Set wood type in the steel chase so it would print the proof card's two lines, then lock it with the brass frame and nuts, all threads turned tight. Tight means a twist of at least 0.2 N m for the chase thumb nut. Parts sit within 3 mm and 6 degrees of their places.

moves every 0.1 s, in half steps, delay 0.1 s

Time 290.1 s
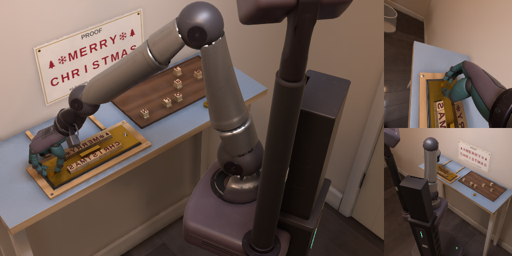C542 R410749486500600500400500493017t514530624i524563625m506562625r490541557l478541551e505642486

R501498498500558500500e496502414
R501498498502562501500e495506411
R501500498503568499500
R501500498503580499500
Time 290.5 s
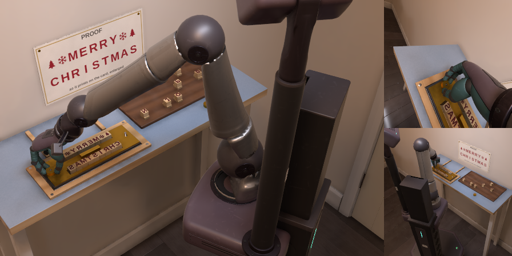C542 R410749486500600499404501528017t514530624i524563625m506562625r490543556l478542551e505642471

R501498498503588499500
R500498500503602499500
R500498500503620499500
R500498500503636499500
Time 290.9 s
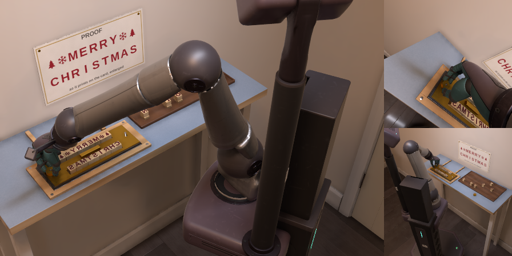C542 R410749486500600499430501571017t514530624i524563625m506562625r490543556l478542551e501646453

R500498500503644499500
R500498500503646499500
R500498500503644499500
R501498498501630498500
